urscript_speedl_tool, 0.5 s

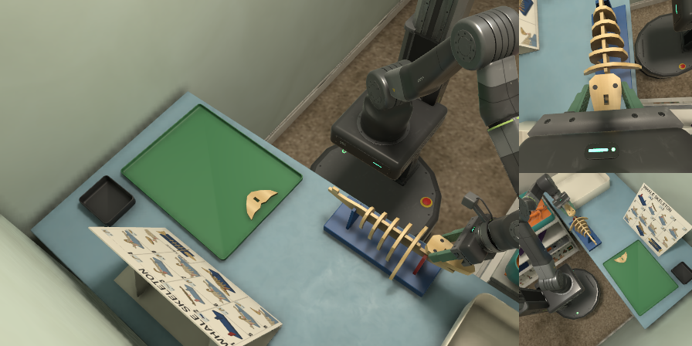R 343 1021 413, -48 86 18, 63 19 76, 57. Base. Camera 1185, -6 85 52, 100 7 0

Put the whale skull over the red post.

speedl(in_tool([-0.002, 0.000, 0.009, 0.00, 0.00, 0.00]), a=5)
rq_move(151)
set_base([0.000, 0.000, 0.000])
